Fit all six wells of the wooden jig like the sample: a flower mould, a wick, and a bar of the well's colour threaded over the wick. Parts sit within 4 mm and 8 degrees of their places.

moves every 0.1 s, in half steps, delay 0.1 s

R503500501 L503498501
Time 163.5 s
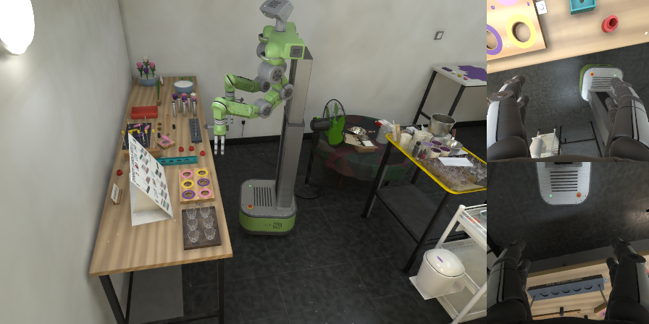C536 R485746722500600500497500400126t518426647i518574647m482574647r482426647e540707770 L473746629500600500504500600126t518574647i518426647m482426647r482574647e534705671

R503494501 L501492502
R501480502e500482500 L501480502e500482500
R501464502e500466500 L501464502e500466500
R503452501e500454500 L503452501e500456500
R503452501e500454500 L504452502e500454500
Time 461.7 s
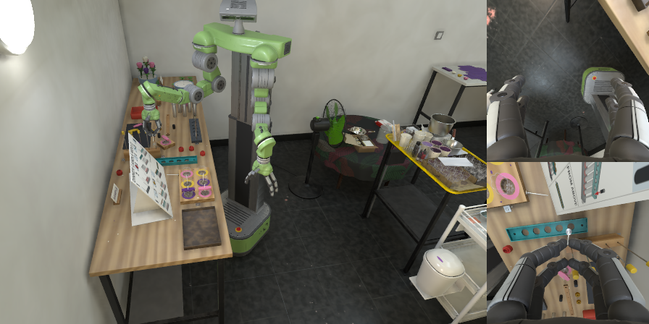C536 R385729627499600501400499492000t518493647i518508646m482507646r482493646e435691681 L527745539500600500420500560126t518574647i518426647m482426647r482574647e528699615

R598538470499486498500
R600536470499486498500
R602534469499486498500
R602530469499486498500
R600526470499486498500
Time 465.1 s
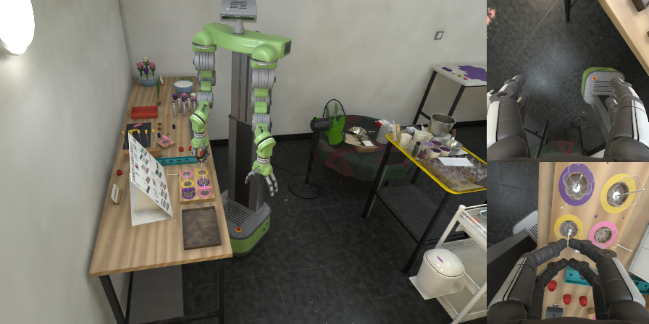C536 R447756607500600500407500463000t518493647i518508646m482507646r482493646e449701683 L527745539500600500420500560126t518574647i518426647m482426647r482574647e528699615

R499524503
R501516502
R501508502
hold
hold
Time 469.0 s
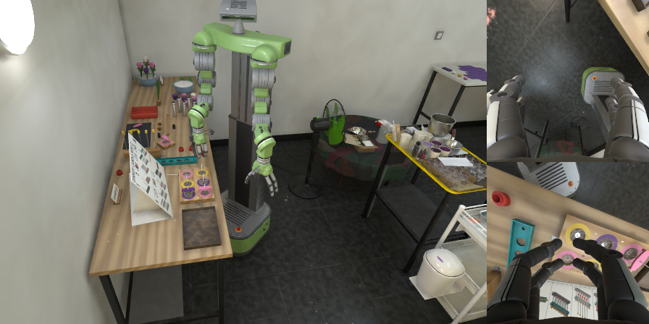C536 R446748608500600500567500426015t518484647i518516647m482515646r482485646e449706683 L527745539500600500420500560126t518574647i518426647m482426647r482574647e528699615

R499498503500402500500
R499498503500402500500e499504498
R501498502498402501500
R500500504500400500500e500500500
R499500503500402500500
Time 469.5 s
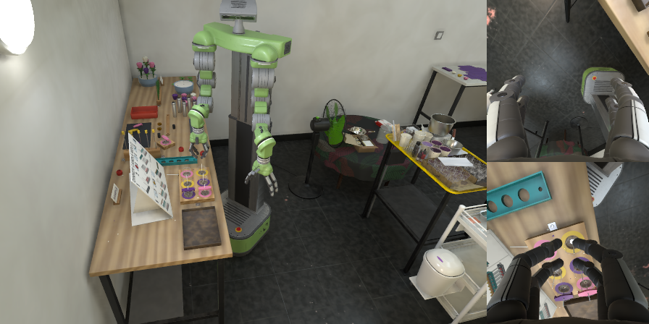C536 R446748608500600500600500509015t518484647i518516647m482515646r482485646e449707682 L527745539500600500420500560126t518574647i518426647m482426647r482574647e528699615

R499500503500412500500
R499500503500422500500
R491498500500440500500
R481500499500456500500
R471500498498462501500
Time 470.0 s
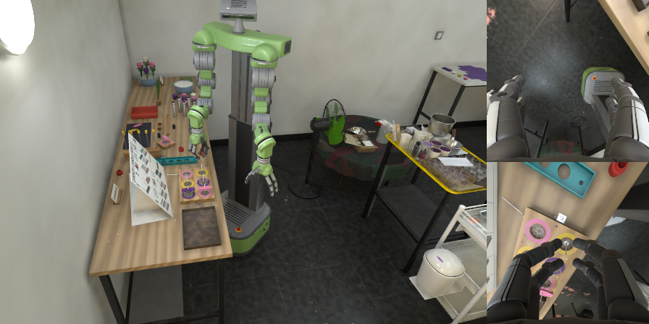C536 R444748608501600500574499567015t518484647i518516647m482515646r482485646e448709681 L527745539500600500420500560126t518574647i518426647m482426647r482574647e528699615

R460500498498462501500
R449500495500464500500
R439502494500464500500
R431502491500462500500
R428502491498464501500
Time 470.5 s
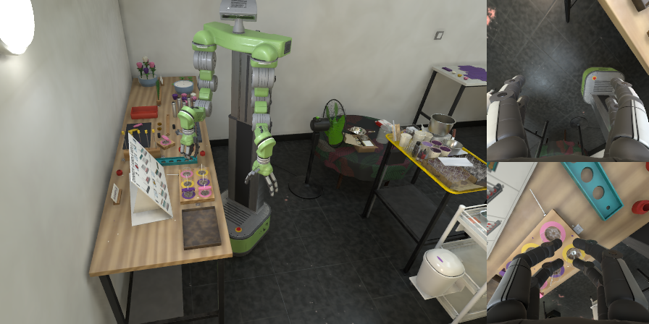C536 R429749606501600500546499589015t518484647i518516647m482515646r482485646e445712676 L527745539500600500420500560126t518574647i518426647m482426647r482574647e528699615

R426504492499466503500
R429510492499468503500
R436520493498472501500
R448530493498476501500
R463536496500480500500
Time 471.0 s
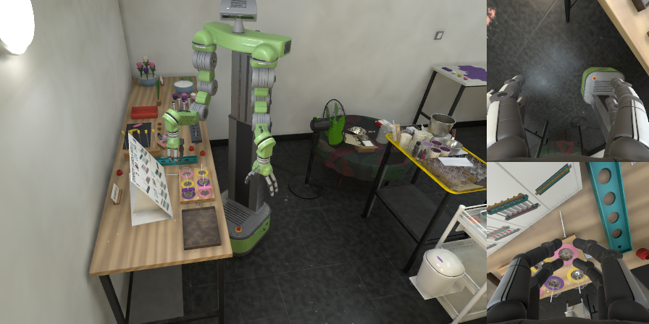C536 R411754602501600500520500598015t518484647i518516647m482515646r482485646e439715670 L527745539500600500420500560126t518574647i518426647m482426647r482574647e528699615

R474538499499484503500
R484534500499486503500
R491530500498490501500
R497522502498494501500
R497516502
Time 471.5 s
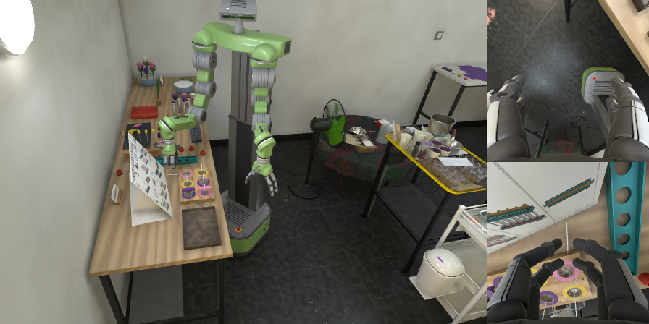C536 R407763602500600500509500600015t518484647i518516647m482515646r482485646e437719670 L527745539500600500420500560126t518574647i518426647m482426647r482574647e528699615

hold
R499502503500500500500
hold
hold
R500508504
R499520503
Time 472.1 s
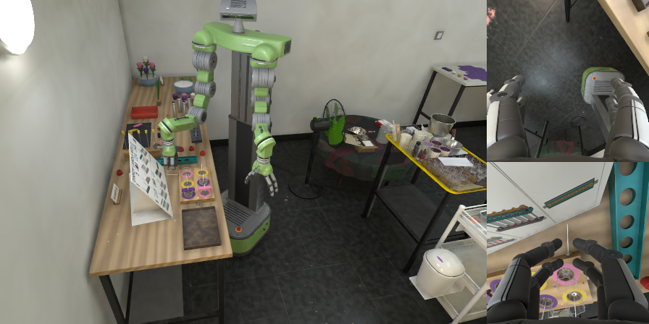C536 R407765602500600500508500600015t518484647i518516647m482515646r482485646e438719670 L527745539500600500420500560126t518574647i518426647m482426647r482574647e528699615

R499532503499500503500
R499538503
R499538503499500503500
R499534503
R501528502
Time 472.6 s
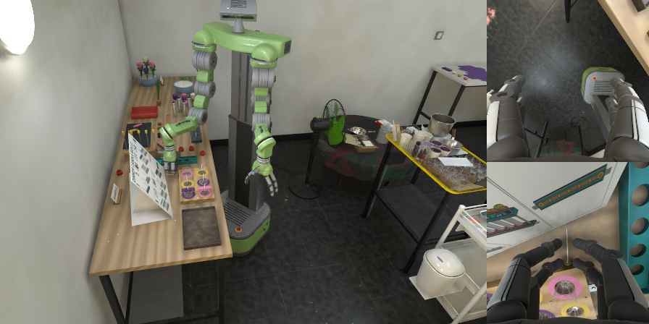C536 R406774602498600500508500600015t518484647i518516647m482515646r482485646e438721672 L527745539500600500420500560126t518574647i518426647m482426647r482574647e528699615

R501518502
R501508502
hold
hold
Rt500504500i500497500m500498501r500502501
Rt500506500i500495500m500496501r500504501
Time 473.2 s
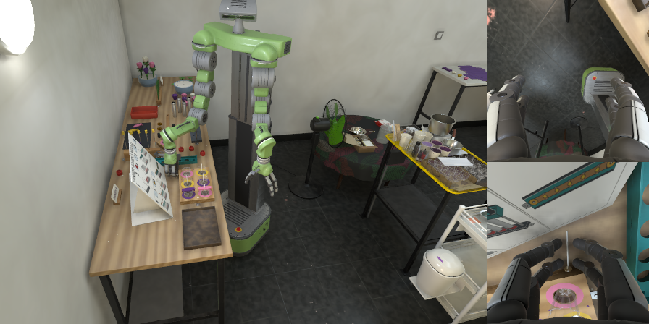C536 R407777602498600500508500600014t518485647i518515647m482515646r482485646e439722672 L527745539500600500420500560126t518574647i518426647m482426647r482574647e528699615

Ri500495500
Rt500506500i500495500m500494500r500506500
Rt500506500i500495500m500494500r500506500
Rt500505500i500495500m500494500r500506500
Ri500495500m500494500r500506500
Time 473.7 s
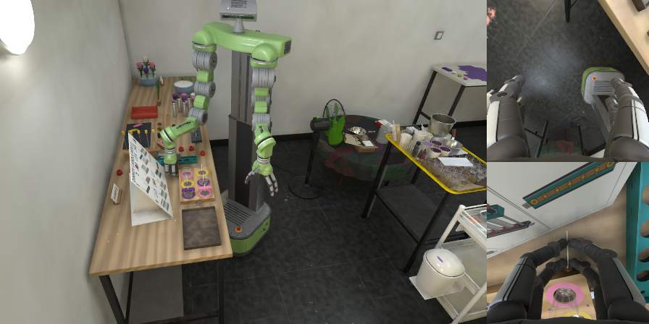C536 R407777602498600500508500600000t518494647i518508647m482509647r482492647e439722672 L527745539500600500420500560126t518574647i518426647m482426647r482574647e528699615

Rt500504498i500494498m500494498r500506498
Rr500505497
hold
Rm500496498
hold
R499498503
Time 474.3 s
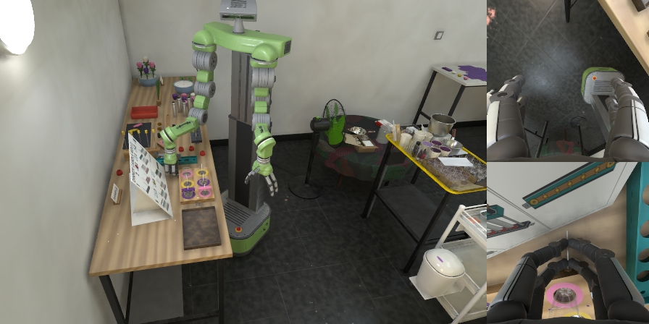C536 R407777602498600500508500600000t518495647i518507647m482507647r482493646e439722672 L527745539500600500420500560126t518574647i518426647m482426647r482574647e528699615

R499494503
R498490504
R497484502
R497480502
R497480502
